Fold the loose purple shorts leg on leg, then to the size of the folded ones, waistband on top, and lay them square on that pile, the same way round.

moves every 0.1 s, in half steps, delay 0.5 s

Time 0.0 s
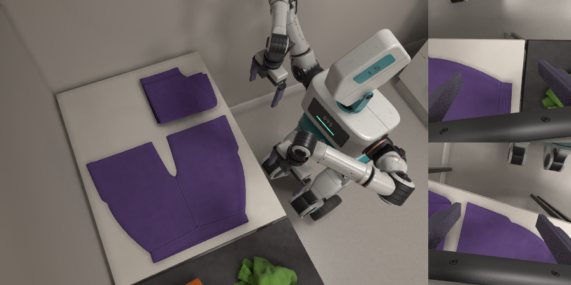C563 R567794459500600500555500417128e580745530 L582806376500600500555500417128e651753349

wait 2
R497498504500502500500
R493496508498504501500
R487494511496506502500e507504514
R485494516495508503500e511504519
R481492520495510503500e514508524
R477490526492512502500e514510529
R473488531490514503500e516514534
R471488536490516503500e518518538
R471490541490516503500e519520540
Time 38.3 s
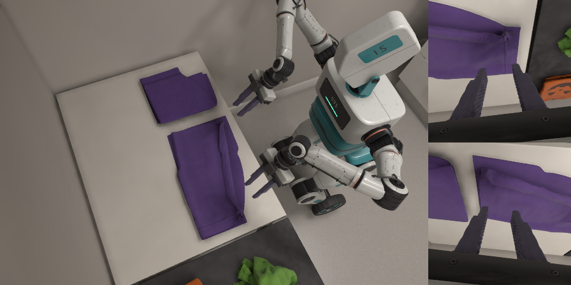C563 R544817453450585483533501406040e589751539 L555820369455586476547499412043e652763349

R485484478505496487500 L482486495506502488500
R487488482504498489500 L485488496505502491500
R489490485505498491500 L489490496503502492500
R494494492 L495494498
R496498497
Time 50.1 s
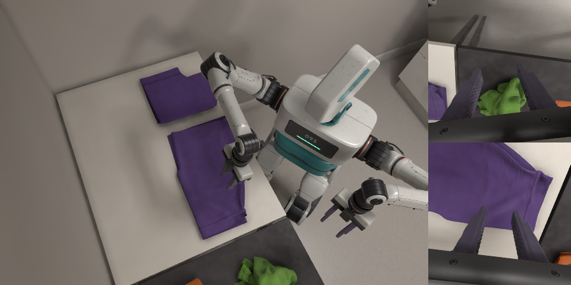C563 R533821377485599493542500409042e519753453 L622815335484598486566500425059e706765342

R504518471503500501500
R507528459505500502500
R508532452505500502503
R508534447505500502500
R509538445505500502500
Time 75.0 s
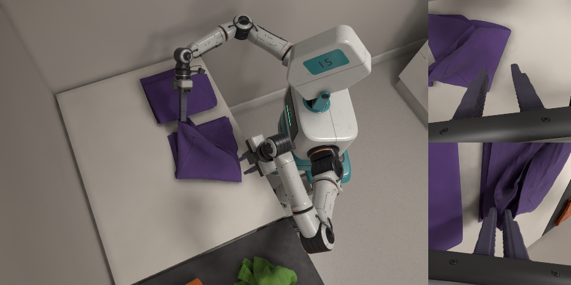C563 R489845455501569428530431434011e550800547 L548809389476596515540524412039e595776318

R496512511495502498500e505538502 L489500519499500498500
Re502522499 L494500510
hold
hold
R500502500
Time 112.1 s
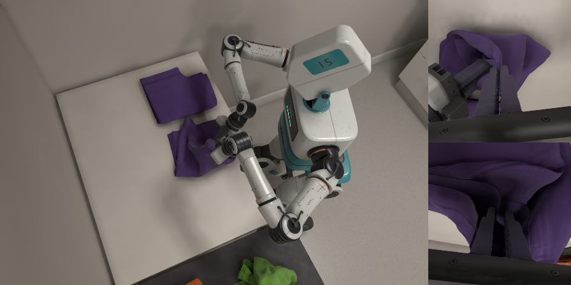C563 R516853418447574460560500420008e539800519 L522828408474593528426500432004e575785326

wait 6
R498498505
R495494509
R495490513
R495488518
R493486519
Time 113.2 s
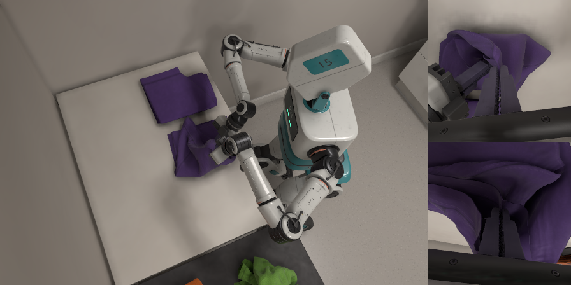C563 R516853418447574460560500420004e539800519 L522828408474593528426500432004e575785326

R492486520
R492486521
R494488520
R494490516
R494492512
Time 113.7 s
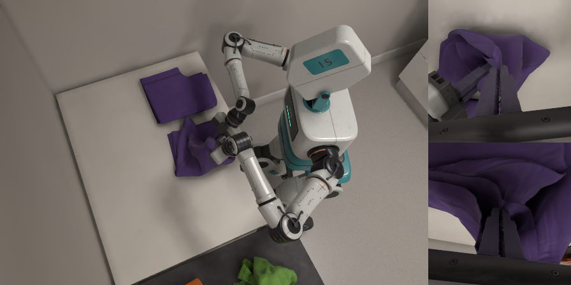C563 R514850421447574459560500420004e540799523 L522828408474593528426500432004e575785326

hold
hold
hold
R503504496
R506510490
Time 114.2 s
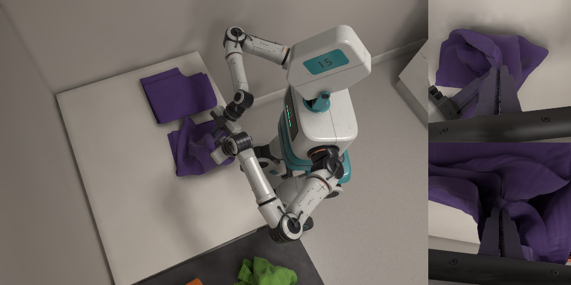C563 R513847426447574460560500420004e541798528 L522828408474593528426500432004e575785326

R510514484
R510518480
R510518480
R510518480
R509516482
R507512488500500500530
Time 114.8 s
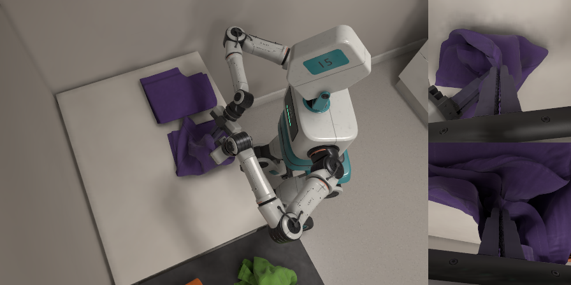C563 R513848425447574460560500420004e541798526 L522828408474593528426500432004e575785326

R504506494
hold
hold
hold
hold
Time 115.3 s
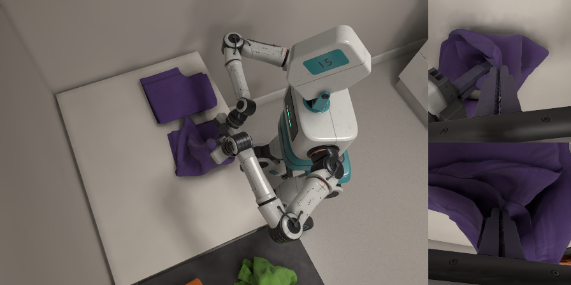C563 R516853419447574460560500420004e539800520 L522828408474593528426500432004e575785326

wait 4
R507490505
R514482511
R519474516
R521470516
R524474517
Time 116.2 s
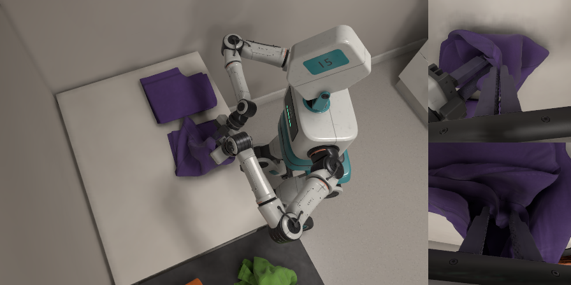C563 R516853419447574460560500420034e539801520 L522828408474593528426500432004e575785326

R527480518
R528488517497500504500
R527496516495502507500
R526500512494502510500
R524500508494502510500
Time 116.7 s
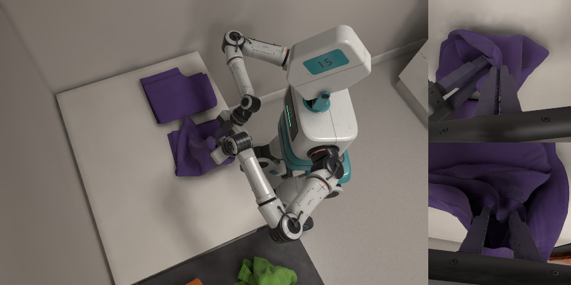C563 R521847422447574460560500420034e540797523 L522828408474593528426500432004e575785326

R521498508495502507500
R520498506495502507500
R517500503496500506500
R512500501497500504500
R507500501
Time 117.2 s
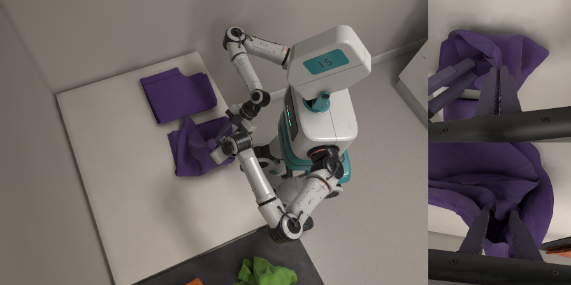C563 R528845427442569457560500420034e541797526 L522828408474593528426500432004e575785326

hold
hold
hold
R501500493499502503500
R502500486497502504497
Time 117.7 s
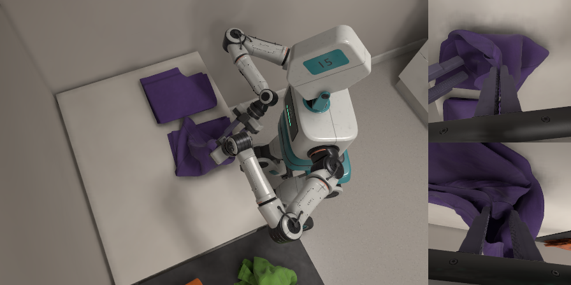C563 R533845428438564455559500419034e541798525 L522828408474593528426500432004e575785326

R502498481497504504500
R503498479498504505500
R501498475496504506500
R499498474496506506496
R495498476496506506500
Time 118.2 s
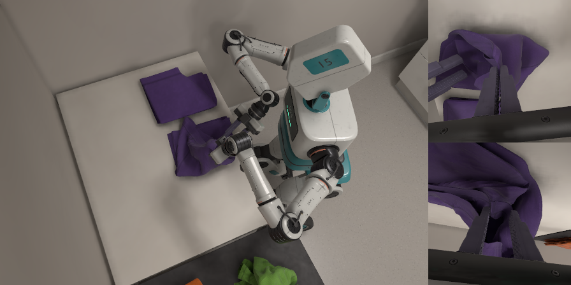C563 R533845426437563455558500418034e540798523 L522828408474593528426500432004e575785326

R490498478495506507500
R485500483
R481502484499502503500
R480508485
R477512484
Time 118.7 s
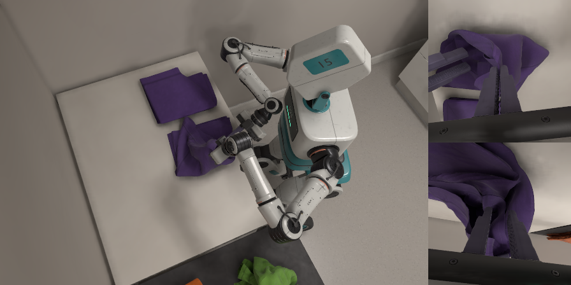C563 R533844420431558457554501416027e538799512 L522828408474593528426500432004e575785326

R475516485
R478518486
R478518486
R478518486
R481516489
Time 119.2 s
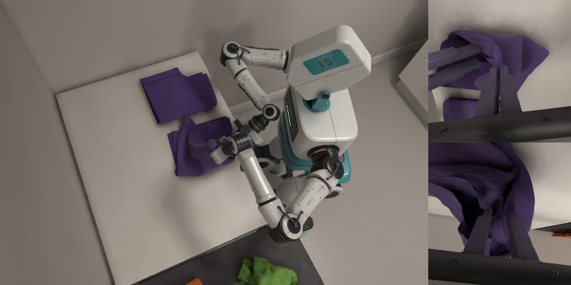C563 R528846415429556457552500415027e538800509 L522828408474593528426500432004e575785326

R488512493
R492508497
hold
hold
hold
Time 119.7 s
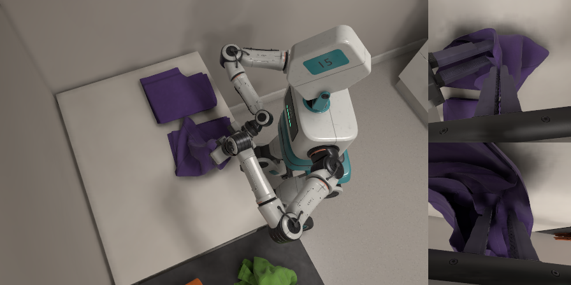C563 R522851411429556457552500415027e537803508 L522828408474593528426500432004e575785326

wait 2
R500500500
R503498501
R506494504
R510490506
R510490506
R507492505
R504494505
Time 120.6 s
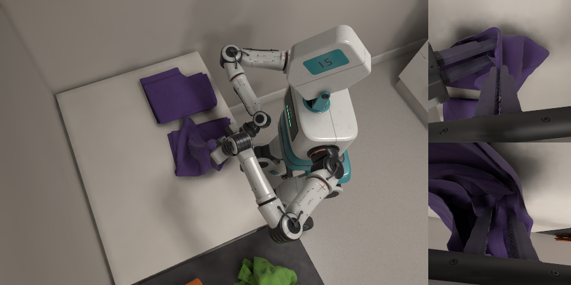C563 R521851411429556457552500415027e537803508 L522828408474593528426500432004e575785326

R500496504
R495500509
R494502510
R495502509
R496500506
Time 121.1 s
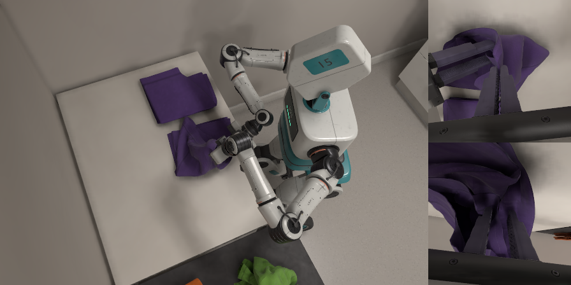C563 R523849413429556457552500415027e538802509 L522828408474593528426500432004e575785326

hold
hold
hold
R499498503500498500500
R499494507500496500500
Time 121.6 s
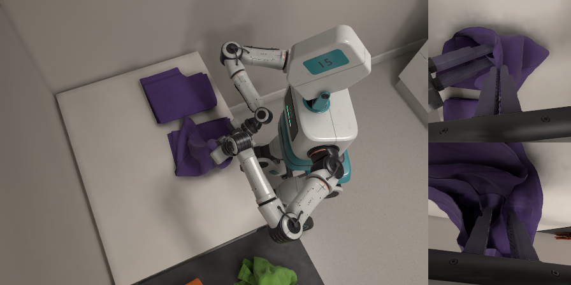C563 R522849415429556457552500415027e538802511 L522828408474593528426500432004e575785326

R498492510499494498500
R494492512501494497500
R494494512502492499500
R494494512502490499500
R495494513501490497500
R494496512501490497500
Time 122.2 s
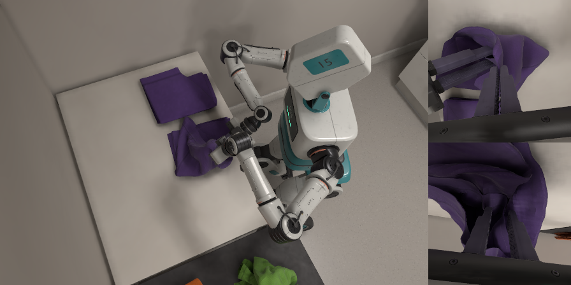C563 R522848416430556455554500416027e538801515 L522828408474593528426500432004e575785326

R495498507502490499500
R495500504502492499500
R485504496
R472506487500498500500
R470510483
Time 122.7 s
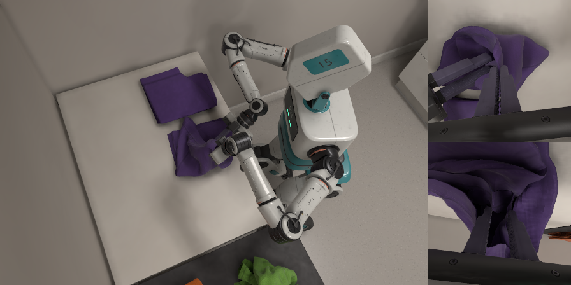C563 R520847419435558450561500421027e540799524 L522828408474593528426500432004e575785326

R473512484
R477512484
R480512485
R486512489
R491510491
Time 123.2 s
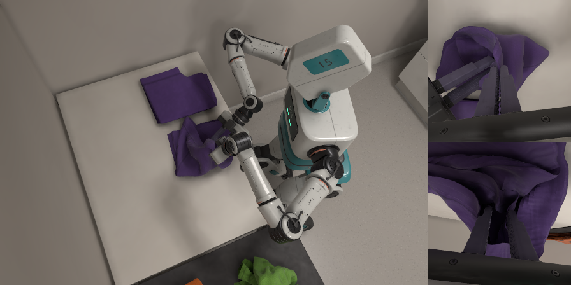C563 R516847418438559448565500424027e541799526 L522828408474593528427500432004e575785326

R496506495
hold
hold
hold
R499502498500500500493
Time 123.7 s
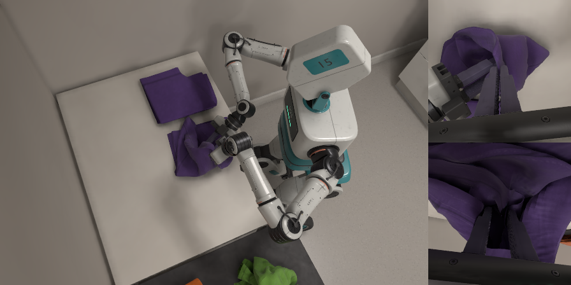C563 R510851414438559448565500424027e540801523 L522828408474593528427500432004e575785326

R498502496500500500490
R499502498500500500490
R500500500500500500490
R498500501500500500494
hold
hold
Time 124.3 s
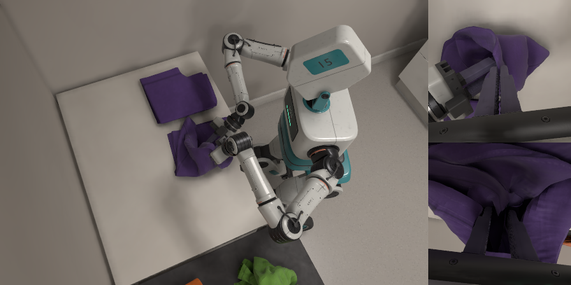C563 R510851414438559448565500424025e540802523 L522828408474593528426500432004e575785326

R500500500500500500495
R500500500500500500495
hold
hold
hold
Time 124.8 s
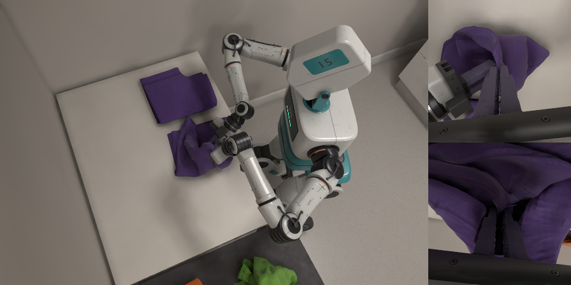C563 R510851414438558447565500424011e540802523 L522828408474593528427500432004e575785326

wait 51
R498498505
R494496512 L499500503
R493494514 L497500508
R493494517 L497500508
R490492520 L497502508
R491490522 L496502511
R489490523 L496502511
R489490523 L498502510
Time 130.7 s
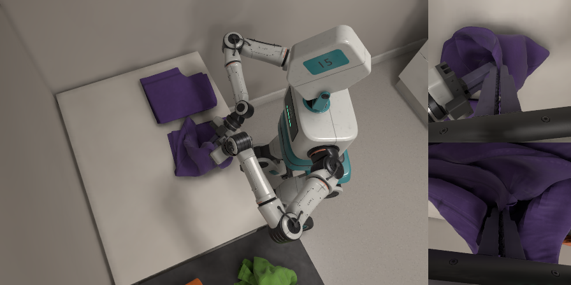C563 R509851415438558447565500424004e540801524 L522828408474593528426500432004e575785326

R490492520 L497502508
R492492520 L497500508
R494494516 L499500507
R494496512 L498500505
R496498506
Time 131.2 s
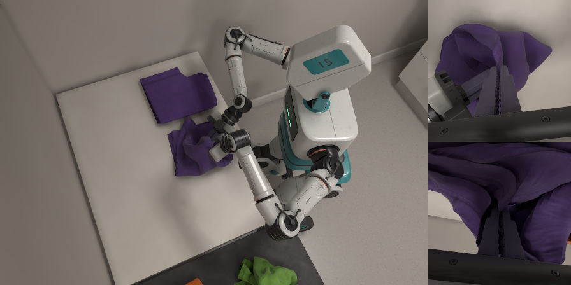C563 R507848420438558447565500424004e542800530 L521829411474593528426500432004e573785328

hold
hold
R500500500500496500500 L503502501
R500500500500490500500 L505504502501498502500
R498500501502486499500 L506506504504498503500
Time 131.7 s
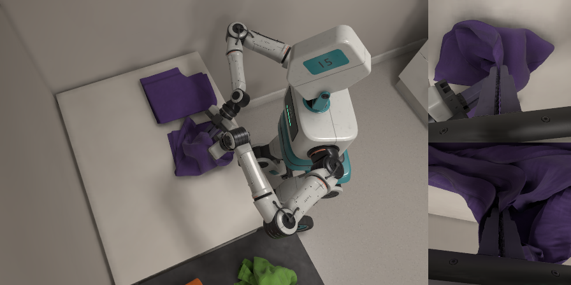C563 R505847425438558447565500424004e544798535 L520829413474593528426500432004e572785330

R500502500501482497500 L509506505504498503500
R500502500501480497500 L509508505504498505500
R501502502502478499500 L510510506504498505500
R501502502502476499500 L510514506504498505500e512502488
R501502502502476499500 L510516506504498505500
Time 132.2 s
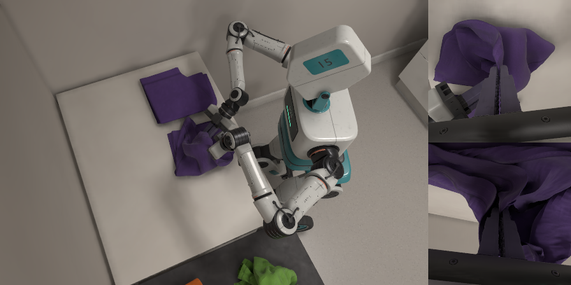C563 R505847425440559445568500427004e545798537 L521829413474592528427500432004e572785329

R501502502502476499500e511476513 L510516506505498506500
R500500500502478499500 L513520509507498505500
R500500500502480499500 L514522511507498505500
R501502502500480500500 L511524510507496505500
R501502502500484500500 L511526513508496507500
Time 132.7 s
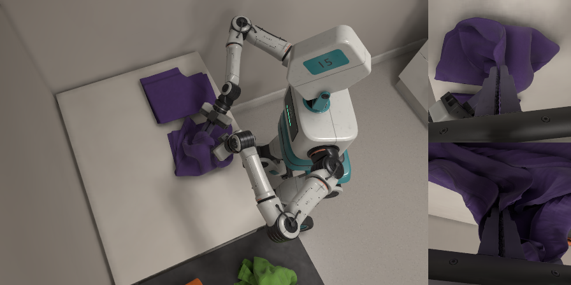C563 R505847425454560435582500443004e548794543 L523833415469590531428500430004e575787326

R501500502502488499500e501492497 L511530515508498507500
L510532517506498508500
R500500500500498500500 L509536518506498508500
L508536521508498507500
L505536520508498507500
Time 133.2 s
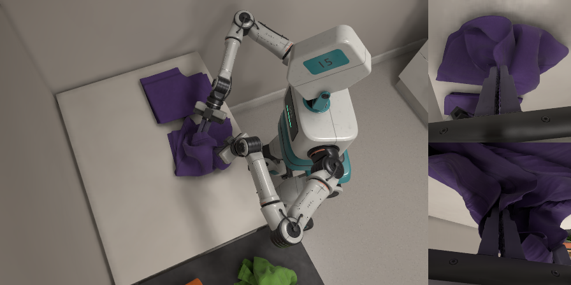C563 R505847426468561427592500460004e550791544 L527839418463585536430500428004e577791323

L503534516507500505500
L503530512505500506500
L503526510
L499524507
L500522504
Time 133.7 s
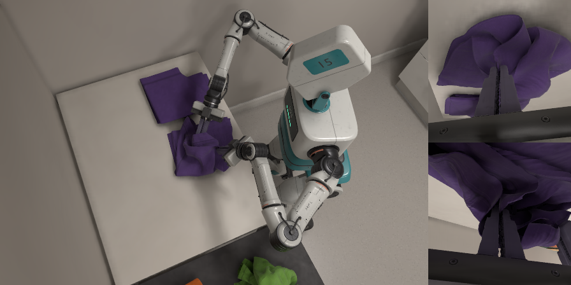C563 R505848426472562427593500464004e550790544 L529847422456580541432500427004e577796322

L500518504
L500516504
L499514503
L500512500
Le498500501
